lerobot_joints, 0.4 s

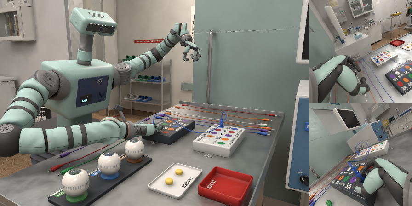R joints 51 62 -50 119 -106 13 -110, 482 -32 907, -21 95 -22, 98 21 -4, 2, tips 17 30 89, 16 50 91, 5 38 53. L joints 86 105 -39 109 137 -82 68, 484 299 1141, 0 -43 -90, -100 0 0, 12, tips 14 -22 90, 14 -56 92, 5 -37 62. Torso joints 156. Base. Camera 951 -789 1194, -51 83 -21, 85 52 0
{"right_j1.pos": 50.9, "right_j2.pos": 61.9, "right_j3.pos": -49.9, "right_j4.pos": 119.3, "right_j5.pos": -106.4, "right_j6.pos": 12.8, "right_j7.pos": -109.8, "right_grip.pos": 2, "right_thumb_x.pos": 16.9, "right_thumb_y.pos": 30.2, "right_thumb_z.pos": 89.5, "right_index_x.pos": 15.9, "right_index_y.pos": 50.2, "right_index_z.pos": 91.3, "right_middle_x.pos": 5.1, "right_middle_y.pos": 38.4, "right_middle_z.pos": 52.6, "left_j1.pos": 86.0, "left_j2.pos": 105.3, "left_j3.pos": -38.7, "left_j4.pos": 109.1, "left_j5.pos": 136.9, "left_j6.pos": -82.0, "left_j7.pos": 67.9, "left_grip.pos": 14, "left_thumb_x.pos": 14.2, "left_thumb_y.pos": -22.3, "left_thumb_z.pos": 90.0, "left_index_x.pos": 14.4, "left_index_y.pos": -56.1, "left_index_z.pos": 91.7, "left_middle_x.pos": 5.2, "left_middle_y.pos": -36.7, "left_middle_z.pos": 62.1, "t1.pos": 156.1, "forward.pos": 0.0, "left.pos": 0.0, "turn_left.pos": 0.0}

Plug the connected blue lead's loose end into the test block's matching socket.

{"right_j1.pos": 50.5, "right_j2.pos": 65.7, "right_j3.pos": -47.5, "right_j4.pos": 119.7, "right_j5.pos": -89.3, "right_j6.pos": 13.1, "right_j7.pos": -124.0, "right_grip.pos": 7, "right_thumb_x.pos": 17.0, "right_thumb_y.pos": 27.8, "right_thumb_z.pos": 89.6, "right_index_x.pos": 15.8, "right_index_y.pos": 53.4, "right_index_z.pos": 90.4, "right_middle_x.pos": 5.2, "right_middle_y.pos": 38.4, "right_middle_z.pos": 51.8, "left_j1.pos": 86.2, "left_j2.pos": 105.6, "left_j3.pos": -38.6, "left_j4.pos": 109.3, "left_j5.pos": 137.1, "left_j6.pos": -82.1, "left_j7.pos": 68.0, "left_grip.pos": 14, "left_thumb_x.pos": 14.2, "left_thumb_y.pos": -21.8, "left_thumb_z.pos": 90.0, "left_index_x.pos": 13.9, "left_index_y.pos": -55.9, "left_index_z.pos": 91.6, "left_middle_x.pos": 5.2, "left_middle_y.pos": -36.8, "left_middle_z.pos": 61.6, "t1.pos": 155.8, "forward.pos": 0.0, "left.pos": 0.0, "turn_left.pos": 0.0}
